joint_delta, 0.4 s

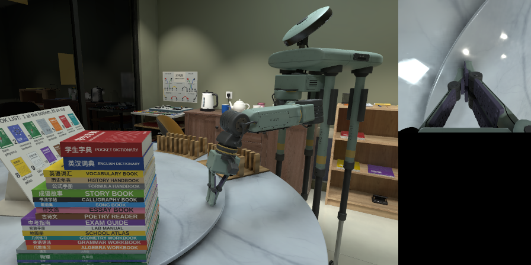R joints -63 96 96 63 79 72 -79, 843 331 17, 26 -5 -96, 95 -17 27, 0. Torso joints 599. Base. Camera 1203 955 379, -44 -88 -21, -90 45 1

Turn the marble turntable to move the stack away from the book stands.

R482502504542504492474500 B500500500
